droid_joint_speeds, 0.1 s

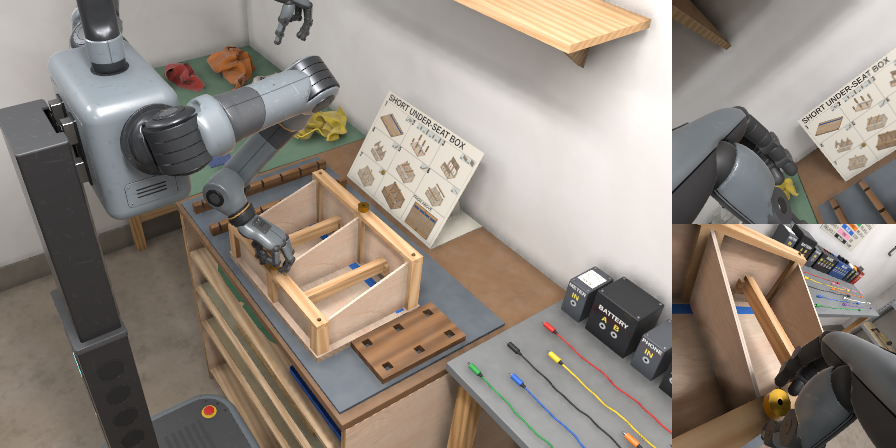R joints 98 13 -127 113 -110 75 1, 303 -104 147, 0 -1 -100, 59 -81 1, 38, tips 17 20 124, 26 74 125, 6 74 124, -13 40 67. L joints 121 89 -117 97 -83 51 -149, 600 276 510, 0 0 -100, -100 -2 0, 54, tips 17 13 122, 24 -58 126, 6 -57 124, -12 -33 68. Torso joints 884. Base. Camera -204 -1165 1196, 42 66 -62, 84 -54 1

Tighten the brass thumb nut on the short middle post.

[0.00, 0.01, -0.01, 0.01, -0.01, -0.01, 0.00, 0.60, 0.000, 0.000, 0.000, 0.000, 0.000, 0.000, 0.000, 0.000, 0.000, 0.000, 0.000, 0.000, 0.00, -0.02, 0.00, -0.01, 0.00, 0.00, 0.02, 0.44, 0.000, 0.000, 0.000, 0.000, 0.000, 0.000, 0.000, 0.000, 0.000, 0.000, 0.000, 0.000, 0.000, 0.000, 0.000, 0.00]
